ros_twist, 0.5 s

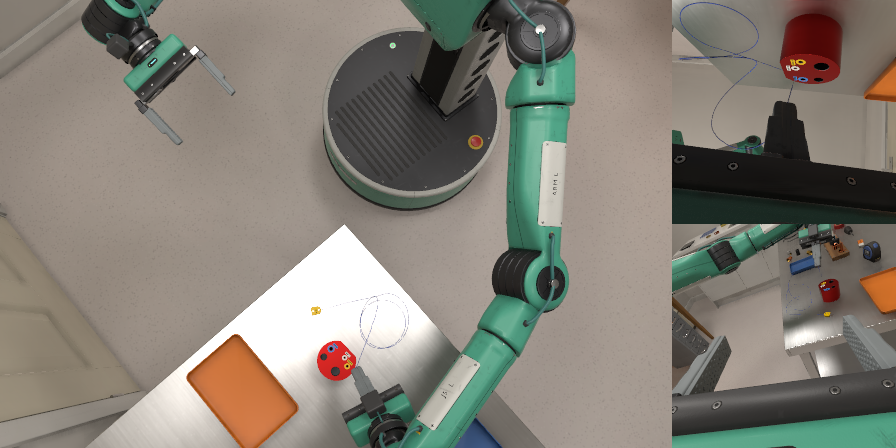R 594 4 1158, -11 95 -28, 98 6 -18, 110. L 649 506 970, -15 -73 -67, 98 -19 -1, 0. Camera 651 441 2121, -12 -16 -98, -79 61 0

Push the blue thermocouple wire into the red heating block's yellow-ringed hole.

right_twist: {linear: {x: 0.000, y: 0.000, z: 0.000}, angular: {x: 0.00, y: 0.00, z: 0.00}}
right_gripper: {position: 0.110}
left_twist: {linear: {x: 0.019, y: -0.016, z: -0.013}, angular: {x: -0.30, y: 0.05, z: 0.10}}
left_gripper: {position: 0.000}
